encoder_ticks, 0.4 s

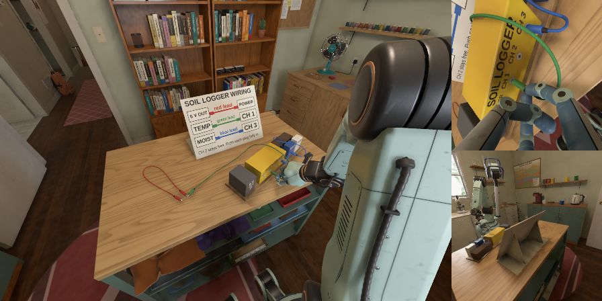R joints 52 11 136 99 39 43, 342 -263 860, 66 -1 -75, -75 3 -66, 13, tips 0 29 102, 7 2 144, -6 3 143. Torso joints 155. Base. Camera 54 167 1413, 65 -38 -66, -51 -86 0
2643,2176,3599,3173,2490,2533,13,0,29,102,7,2,144,-6,3,143,155,0,0,2048

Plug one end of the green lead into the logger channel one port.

2623,2177,3587,3178,2479,2548,0,0,29,103,-3,-1,138,3,0,139,155,0,0,2048
